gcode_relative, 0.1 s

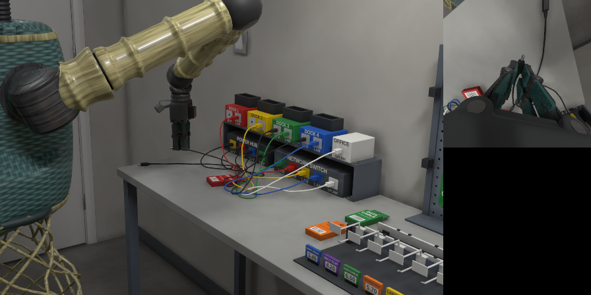R 609 67 892, 0 0 -100, 73 68 0, 11. Base. Camera -366 -1544 1413, 56 79 -27, 82 -58 0

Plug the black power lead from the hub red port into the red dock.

G91 G1 X6.4 Y3.2 Z10.0 A0.0 B-0.1 C-7.1 S0.0
